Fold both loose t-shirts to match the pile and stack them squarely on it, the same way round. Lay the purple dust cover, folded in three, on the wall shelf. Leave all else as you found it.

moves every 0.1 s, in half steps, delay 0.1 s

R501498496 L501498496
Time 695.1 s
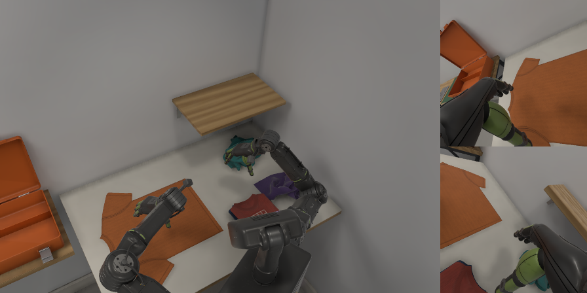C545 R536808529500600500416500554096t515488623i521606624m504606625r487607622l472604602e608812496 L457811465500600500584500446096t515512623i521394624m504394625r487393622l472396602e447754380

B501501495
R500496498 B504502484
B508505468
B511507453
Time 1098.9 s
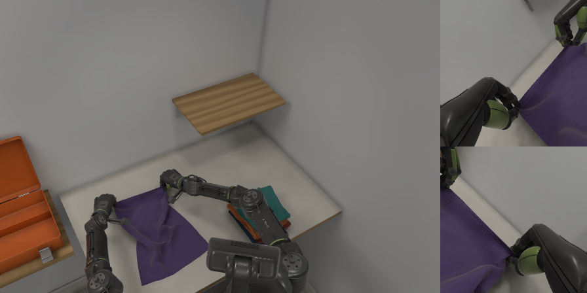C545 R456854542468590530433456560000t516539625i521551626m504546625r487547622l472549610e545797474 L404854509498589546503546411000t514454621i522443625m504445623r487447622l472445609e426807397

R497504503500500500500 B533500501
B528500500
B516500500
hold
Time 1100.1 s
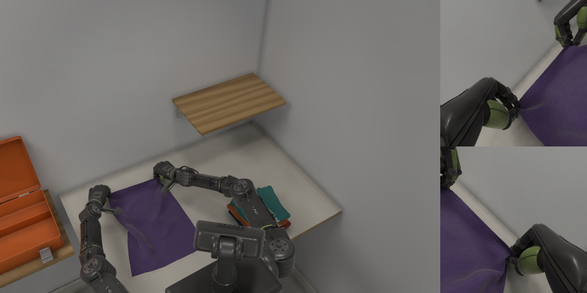C545 R448855553468590530433456560000t516539625i521551626m504546625r487547622l472549610e539797484 L396856520498589546504546411000t514454621i522443625m504445623r487447622l472445609e420808406

L503496495
hold
R501498496
B500495500
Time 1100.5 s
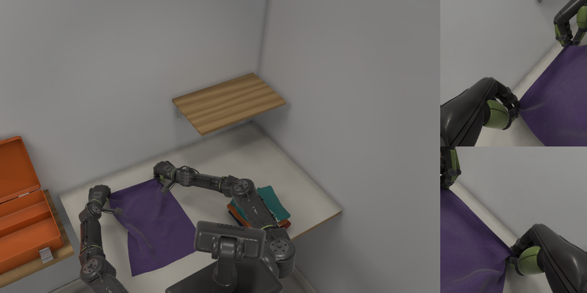C545 R448855553468590530433456560000t516539625i521551626m504546625r487547622l472549610e539797484 L396855520498589546504546411000t514454621i522443625m504445623r487447622l472445609e420808406

B500483500
B501468499
B501457498
B501455498
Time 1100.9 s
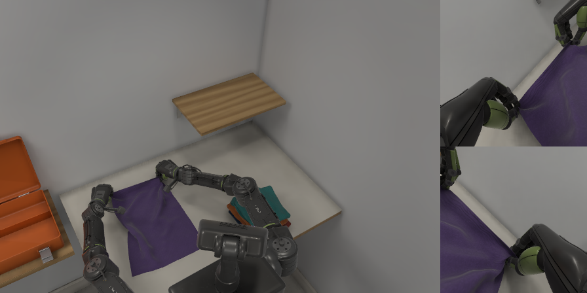C545 R453854556468590530433456560000t516539625i521551626m504546625r487547622l472549610e545797488 L401856523499589546504546411000t514454621i522443625m504445623r487447622l472445609e425808410

B500462499
B500476500
hold
hold
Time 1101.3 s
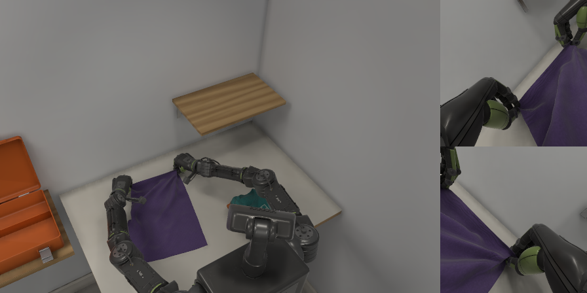C545 R470855568468590530434456561000t516539625i521551626m504546625r487547622l472549610e559797497 L418855534498589546503546411000t514454621i522443625m504445623r487447622l472445609e439808420

hold
hold
hold
hold
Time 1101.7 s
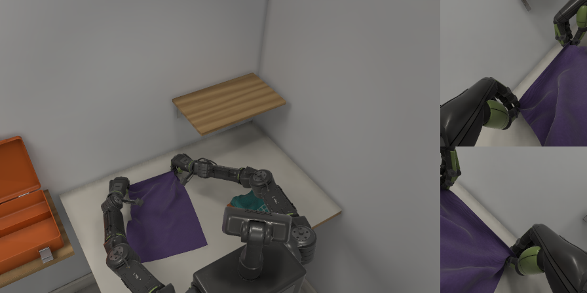C545 R467855566468590530433456560000t516539625i521551626m504546625r487547622l472549610e558797496 L415856533499589546503546411000t514454621i522443625m504445623r487447622l472445609e439808419

hold
hold
hold
R502488490500502500500 L501486494
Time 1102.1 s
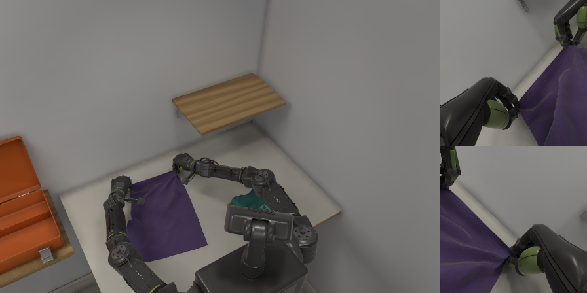C545 R468855566468590530434456561000t516539625i521551626m504546625r487547622l472549610e559797496 L416855533498589546503546411000t514454621i522443625m504445623r487447622l472445609e439808420

R504476484500504500500 L501476494500498500500
R505464477500506500500 L502462492500496500500
R506454473498508500500 L503456488500494500500
R507450471498508500500 L501452488500494500500
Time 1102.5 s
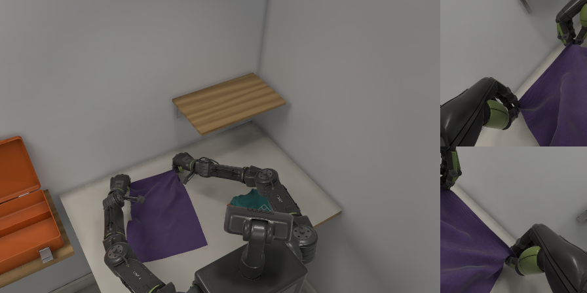C545 R469850563469590531436457563000t516539625i521551626m504546625r487547622l472549610e565795498 L416850533497589546505546411000t514454621i522443625m504445623r487447622l472445609e433803416

R507452469500508500500 L501454486498494500500
R508454467499506498500 L504456484498492500500
R508456467499506498500 L504456482499490498500e478440491
R508456465499506498500 L505456481499490498500
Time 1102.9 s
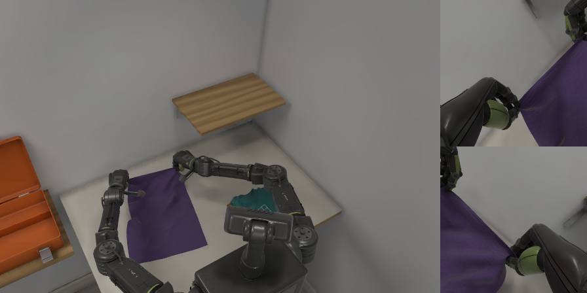C545 R470840557472591531439458567000t516539625i521551626m504546625r487547622l472549610e570791500 L415841530494589545510545411000t514454621i522443625m504445623r487447622l472445609e427791413

R509458463496506499500e516472504 L505456477499488498500
R509460463496504499500 L507458471498488500500
R511460463499506498500 L505454470498486500500
R511460463499506498500 L505454470498486500500e483482476
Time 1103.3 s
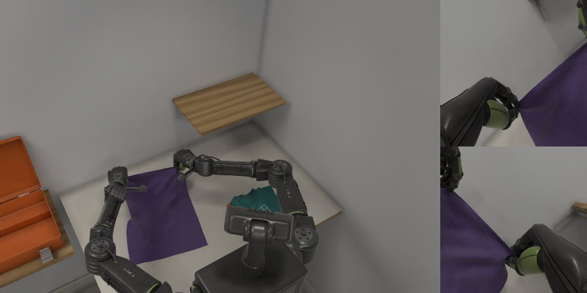C545 R472831549474592531441460570000t516539625i521551626m504546625r487547622l472549610e574786500 L416832526491590543518544412000t514454621i522443625m504445623r487447622l472445609e422786407

R511460463497504497500 L507456469498488500500e485478478
R512458464497504497500 L509456469498486500500e487476485
R512458466497506497500 L509456471496484499500e491480486
R512460466 L509458469494480499500e494480488
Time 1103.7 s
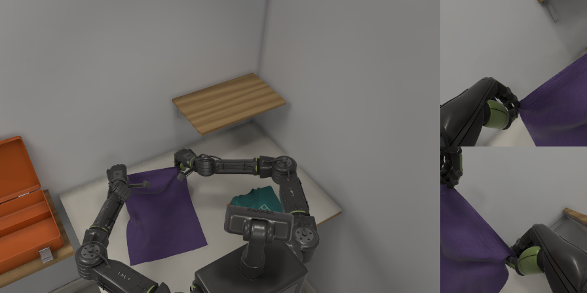C545 R474823541477593530443462573000t516539625i521551626m504546625r487547622l472549610e576781501 L417823520487590541527543414000t514454621i522443625m504445623r487447622l472445609e419782402

R512454468499504498500 L511452470497478497500
R514458468497504497500 L514458468497476497500
R511456470 L513458470494476499500
R510464476498502500500 L510466474494480499500
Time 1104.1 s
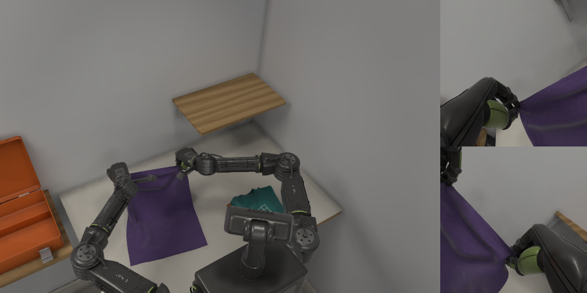C545 R477814534479594529445465575000t516539625i521551626m504546625r487547622l472549610e578776500 L419814513483592536542540418000t514454621i522443625m504445623r487447622l472445609e418777401

R508474481499502498500 L509474479496486499500
R507486489 L505486489498492500500
L501494496
hold
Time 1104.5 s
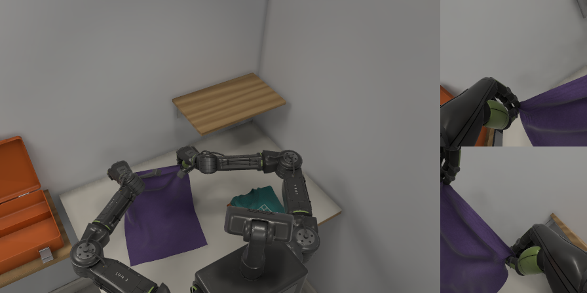C545 R478810531481594528445466576000t516539625i521551626m504546625r487547622l472549610e578774500 L421809510480593532550538422000t514454621i522443625m504445623r487447622l472445609e419775401

hold
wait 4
R500498500 L498500500
R499504506500500502500 L497506505
R497512512e498500500 L495514511502502500500
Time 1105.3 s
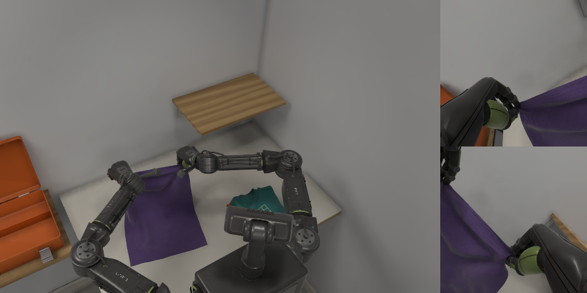C545 R478810531481594528445466576000t516539625i521551626m504546625r487547622l472549610e578774500 L421809510480593532550537422000t514454621i522443625m504445623r487447622l472445609e419775401

R496520518501500502500e494508501 L494524517501504502500
R495526519503500503500e496516501 L494530519501504502500
R496530518503500503500 L494530519503504503500
R497532514 L495534513
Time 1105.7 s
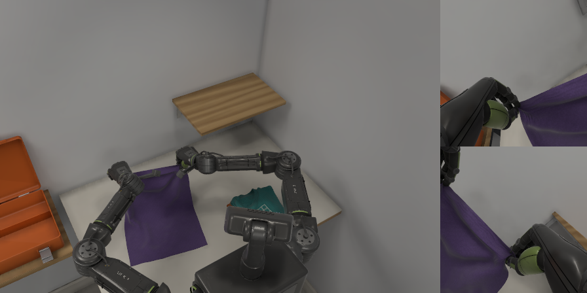C545 R477815535479593529446464576000t516539625i521551626m504546625r487547622l472549610e577776500 L419815514480592533547539421000t514454621i522443625m504445623r487447622l472445609e420779404

R499534506503500503500 L496534507503504503500e503518507
R500536502503500505500 L500536502503506503500e500516502
R503538497503502505500 L500536498504506501500
R504538493505502503500 L502538492504504501500
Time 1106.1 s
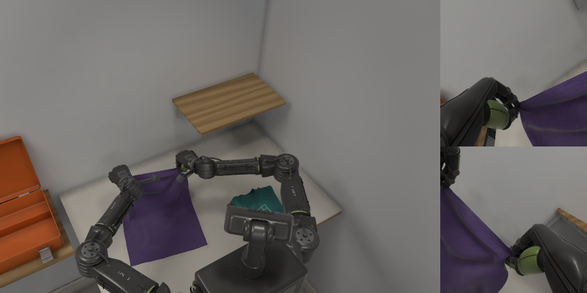C545 R476821537478592531447462575000t516539625i521551626m504546625r487547622l472549610e577780501 L419822516480591536544541420000t514454621i522443625m504445623r487447622l472445609e420781404

R504536491507502504500 L502538490505504503500
R505536489505502505500 L503536488505504503500
R505534487505502505500 L505532487506506501500
R506528483505502503500 L506528485506506501500
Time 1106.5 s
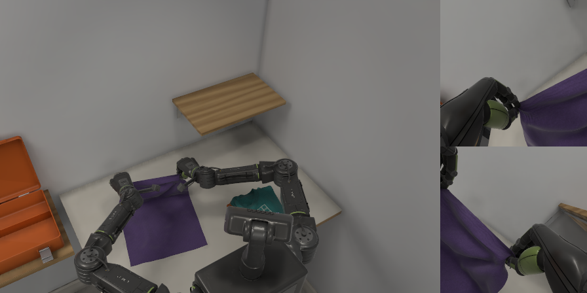C545 R476830536476591535449458575000t516539625i521551626m504546625r487547622l472549610e577787501 L419830514479590539541544420000t514454621i522443625m504445623r487447622l472445609e419788402

R509526478505502503500 L507526477505504503500
R511524472505502505500e507520497 L511524472505504503500
R512522468505502505500e505520497 L512522468505506503500
R512520466505502503500e505522497 L514522466507506504500
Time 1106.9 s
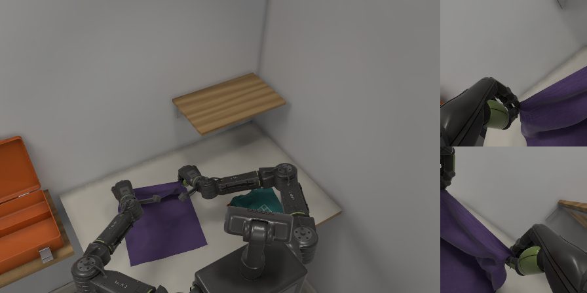C545 R478836532474588539452453574000t516539625i521551626m504546625r487547622l472549610e578792500 L420837510479588543537548421000t514454621i522443625m504445623r487447622l472445609e417793397

R514524464505502503500e503522497 L512524466506504501500
R514522466505502503500e501520496 L512522468506504501500
R514522468505504503500e499522496 L514520468506504501500
R511522470505504503500e495524495 L512522468505504503500
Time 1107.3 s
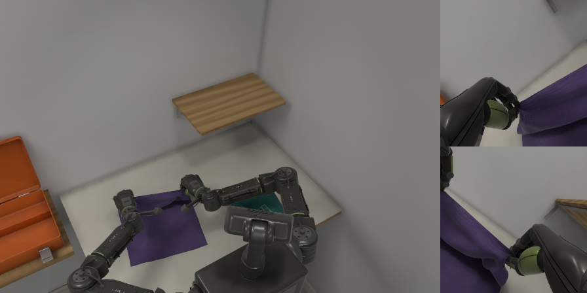C545 R481842524472586544455448573000t516539625i521551626m504546625r487547622l472549610e579797499 L423842503479585549533553422000t514454621i522443625m504445623r487447622l472445609e415799388

R511522470505504503500e495524495 L511522470505504503500
R511522470505504503500e493524494 L511524470506502501500
R511524470503504503500e494528492 L511524472506502501500
R511524470503504503500e492526492 L510524474506502501500
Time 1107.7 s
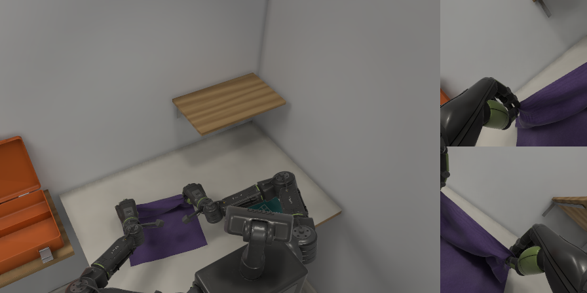C545 R483847519472583548458445572000t516539625i521551626m504546625r487547622l472549610e579801498 L425847497479583552530556423000t514454621i522443625m504445623r487447622l472445609e414803384

R510526474505504503500e492526492 L510526474506502501500
R510528476505504503500e492526492 L510526476505502503500
R508522481505502503500e494522492 L508522481505500503500
R505516487503502503500e495514495 L505516487
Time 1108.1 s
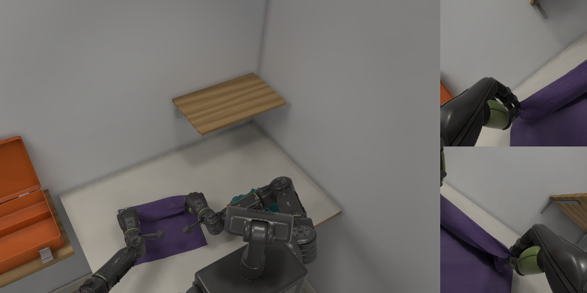C545 R485853513471581552461441571000t516539625i521551626m504546625r487547622l472549610e577808496 L428853491479580557528561425000t514454621i522443625m504445623r487447622l472445609e415809378

R504508493 L504508493
hold
hold
hold
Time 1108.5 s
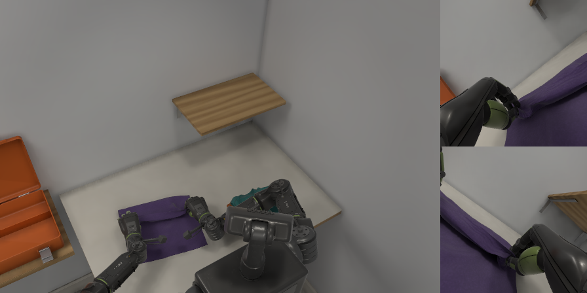C545 R485855512471580553462440570000t516539625i521551626m504546625r487547622l472549610e576809496 L428855490478579557528561426000t514454621i522443625m504445623r487447622l472445609e415810377

hold
hold
R501498502 L500498502
hold
R501498502
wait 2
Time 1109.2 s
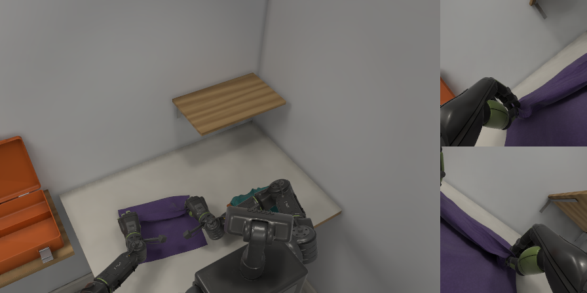C545 R485855512471580553462440570000t516539625i521551626m504546625r487547622l472549610e577809496 L428855491478579557528561426000t514454621i522443625m504445623r487447622l472445609e415810378

R501490504 L501490504
R499482512498500500500 L499480512
R495472519496498499500 L495470519498500500500e495476519
R494466525497498497500 L495464523497500497500
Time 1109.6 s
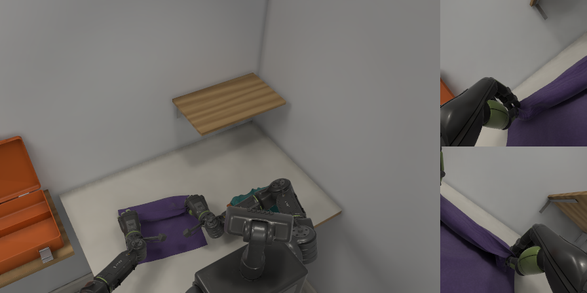C545 R485853514471581552462441571000t516539625i521551626m504546625r487547622l472549610e577807497 L427853492478579557528561426000t514454621i522443625m504445623r487447622l472445609e415808380

R493464529 L494462525497500497500
R493466531499500498500 L494466527496500499500
R493468531497498497500 L493468529496500499500
R491470531497498497500e498470508 L493470529496502499500
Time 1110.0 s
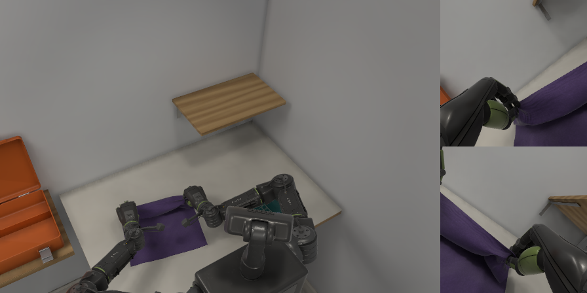C545 R483846520472582550460443572000t516539625i521551626m504546625r487547622l472549610e578802498 L426846498479581555529558424000t514454621i522443625m504445623r487447622l472445609e414803385

R490474533496500499500 L491472529
R488476532496498499500 L491474531498500500500
R487476538 L490478535496500499500
R486478544499500498500 L487478540494500499500e509470539
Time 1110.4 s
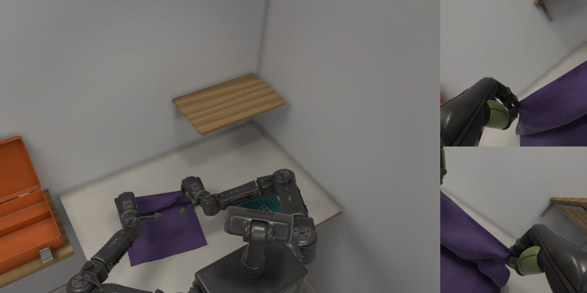C545 R480841528473584547459446573000t516539625i521551626m504546625r487547622l472549610e578797499 L423841505480583553529556423000t514454621i522443625m504445623r487447622l472445609e415798391

R485480546497500497500 L486480544495500497500e513472542
R483480545497500497500 L483480545497500497500e516476545
R484484542 L485482540496500499500
R488488534498500500500 L489486530496500499500
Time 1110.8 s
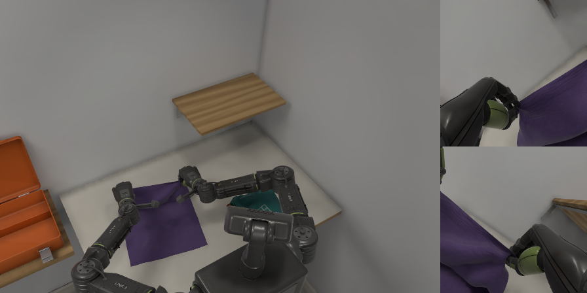C545 R477837537474586545458448574000t516539625i521551626m504546625r487547622l472549610e575794500 L420837514482585550530553421000t514454621i522443625m504445623r487447622l472445609e417794397

R496492518 L494492515
R500498498 L500500498
R506508481504502501500 L506508481503502503500
R514518468505502503500 L512518466507504504500
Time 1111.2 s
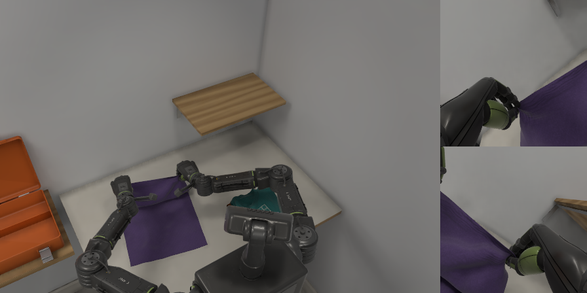C545 R475836541475586544457449575000t516539625i521551626m504546625r487547622l472549610e574793500 L419836518483586548530551420000t514454621i522443625m504445623r487447622l472445609e419792401

R516526458505502503500e505520497 L516526457510502502500
R516528457505502503500e505518497 L517528455508502502500
R516528458505502503500 L516528458508502502500
R514528464505502503500 L512526464508502502500
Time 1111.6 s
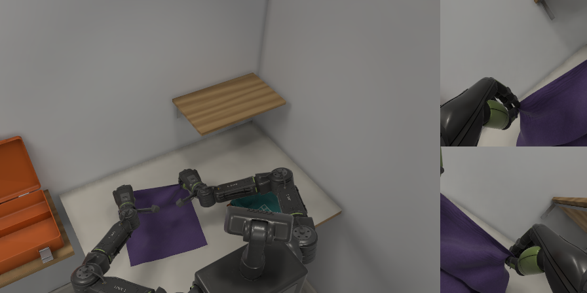C545 R478842534474584548460445573000t516539625i521551626m504546625r487547622l472549610e575797499 L422842510482583553527556422000t514454621i522443625m504445623r487447622l472445609e416799393

R514528468505502503500 L512528466507502504500
R512528468507500504500 L512528468507502504500
R512530468507500504500 L513530470508502502500e502528476
R511530470505502503500 L511530472506502501500e503526478
